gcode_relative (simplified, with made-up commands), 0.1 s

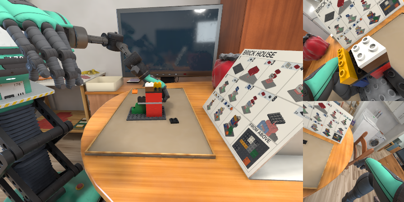R 498 -117 239, 0 0 -100, 100 -1 0, 96, tips 15 -12 123, 21 106 124, 4 107 126, -13 107 122, -28 104 102. L 524 314 36, 0 1 -100, -91 -41 0, 8, tips 17 -29 107, 18 -61 108, 7 -44 67, -10 -42 59, -22 -40 54. Base. Camera 778 -288 287, -40 85 -34, 91 42 -3

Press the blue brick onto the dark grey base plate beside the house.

T2 G91 G1 X-0.4 Y-0.5 Z-0.2 A0.0 B0.0 C0.0 S6.1
